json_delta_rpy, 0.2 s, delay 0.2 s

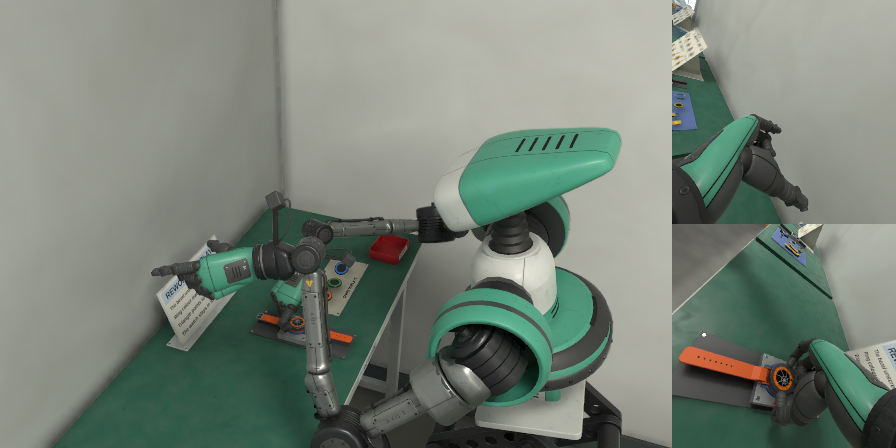R 515 -33 25, -1 0 -100, 26 97 0, 23, tips 15 21 108, 16 74 109, 6 45 63, -10 43 56, -22 42 51. L 592 248 384, 90 -32 -29, -34 -94 -3, 72, tips 15 12 123, 15 -106 124, 6 -44 75, -10 -40 66, -22 -40 60. Base. Camera 38 1015 1048, 29 -79 -54, -94 -35 1

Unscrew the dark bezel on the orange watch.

{"right": {"rotation": {"roll": -0.2, "pitch": 0.0, "yaw": 7.1}, "grip": 0.09}}
